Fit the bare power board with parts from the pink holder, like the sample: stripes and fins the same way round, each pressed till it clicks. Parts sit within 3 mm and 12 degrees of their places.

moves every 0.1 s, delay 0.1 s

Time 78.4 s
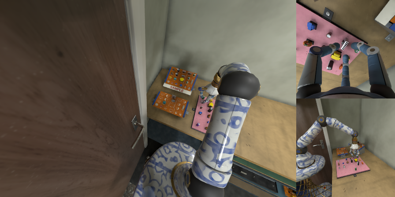C554 R611653362499600500542500591034t500475646i522512647m479513646e571554300

hold
hold
hold
R499505500500499500500
R498511500
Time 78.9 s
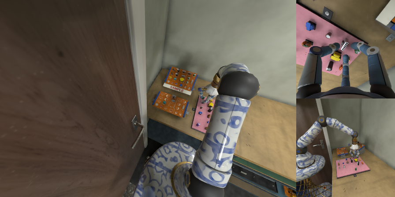C554 R611654362500600500542500591034t500475646i522512647m479513646e571554301

R498514500
R499514500
R500510500
R500506500
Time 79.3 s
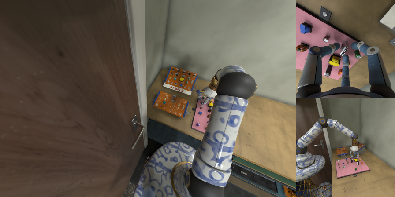C554 R610659362500600500542500591034t500475646i522512647m479513646e572556302

hold
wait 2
Rt500504500i495497499m504497500
hold
Rt500504500i495498500
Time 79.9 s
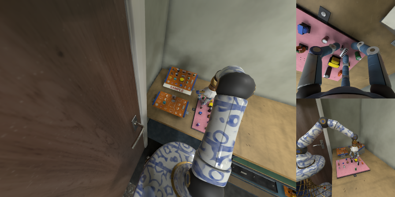C554 R610660362500600500542500591033t500476646i521512647m479512646e572556302

Rt500504500i496498500m504498500
Rt500504500i496498500m504498500
Rt500504500i495498500m504498500
Rt500499500i499500500m504497500
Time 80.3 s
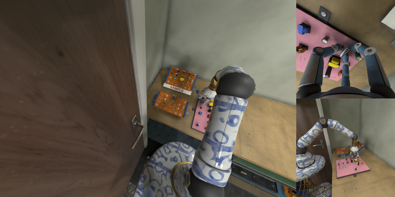C554 R610660362500600500542500591021t500481647i516509647m484509647e572556302

Rt500502499i497498499m502498499
Rt500506497i494495496m506496496
Rt500510496i491493495m508495495
R500497500i493494496
